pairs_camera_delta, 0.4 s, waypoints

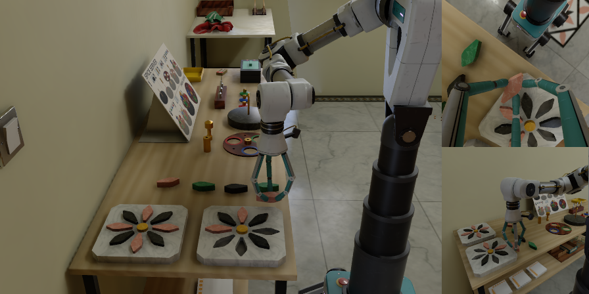R 140 134 1267, 4 88 47, 4 47 -88, 26, tips 0 -22 199, 15 11 199, -15 10 198. Camera 784, -2 -88 -47

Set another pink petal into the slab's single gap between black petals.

position x=-16 y=+47 z=-87 rotation rx=+0.0 ry=+4.0 rz=-1.5 grip=-15 thumb thumb_x=+0 thumb_y=+18 thumb_z=-6 index index_x=-16 index_y=-17 index_z=-7 middle middle_x=+14 middle_y=-14 middle_z=-6
